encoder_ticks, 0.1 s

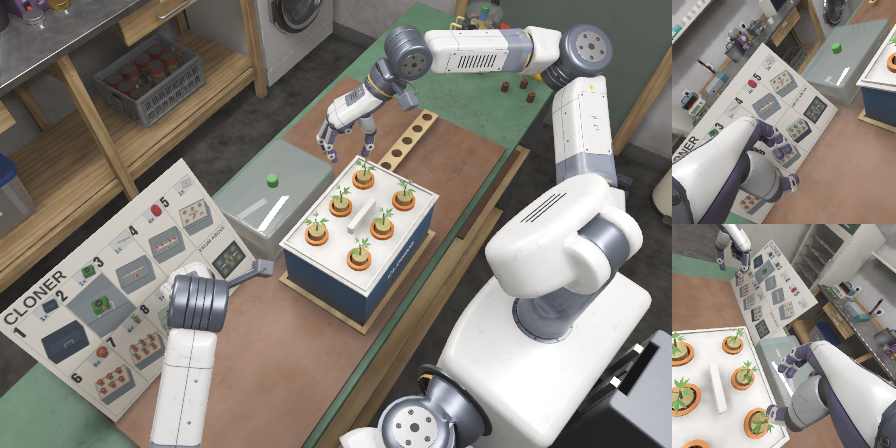R joints 123 45 -102 102 118 -60 6, 508 -96 277, -9 7 -99, 61 79 0, 47, tips 15 16 124, 24 77 126, 7 78 125, -10 40 66, -21 39 59. L joints 77 72 -49 124 82 -88 35, 469 289 218, -2 1 -100, -97 24 3, 28, tips 15 -25 125, 23 -69 125, 7 -68 125, -10 -40 66, -21 -39 59. Torso joints 644. Base. Camera 37 406 1022, 41 -40 -82, -71 -71 -1
3452,2565,892,3214,3396,1362,2112,47,15,16,124,24,77,126,7,78,125,-10,40,66,-21,39,59,2926,2866,1492,3455,2975,1051,2446,28,15,-25,125,23,-69,125,7,-68,125,-10,-40,66,-21,-39,59,644,0,0,2048

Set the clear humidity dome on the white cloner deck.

3413,2463,896,3074,3394,1365,2049,47,15,16,124,24,77,126,7,78,125,-10,40,66,-21,39,59,2927,2866,1492,3453,2977,1051,2445,28,15,-25,125,23,-68,125,7,-69,125,-10,-40,66,-21,-39,60,643,0,0,2048
